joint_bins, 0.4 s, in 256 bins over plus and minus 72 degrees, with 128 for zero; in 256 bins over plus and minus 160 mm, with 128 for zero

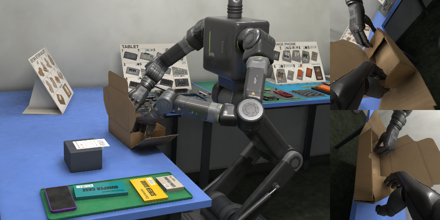R joints 41 39 -67 119 14 -61 12, 445 -76 66, 45 -18 -88, 54 83 10, 65, tips 15 8 124, 21 90 125, 4 86 125, -12 87 122, -28 88 109. L joints 32 38 -43 101 61 -57 -51, 466 131 18, 32 3 -95, -15 99 -2, 0, tips 15 -37 124, 21 -50 124, 5 -49 125, -12 -49 121, -28 -49 109. Torso joints 284. Base. Camera 1020 1662 623, -38 -88 -28, -92 38 4

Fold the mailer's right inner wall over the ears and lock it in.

142 135 119 119 159 152 95 54 130 155 122 128 115 126 128 121 127 128 124 128 128 124 128 128 128 128 128 128 128 128 0 128 128 128 128 128 128 128 128 128 128 128 128 128 128 128 128 128 128 128
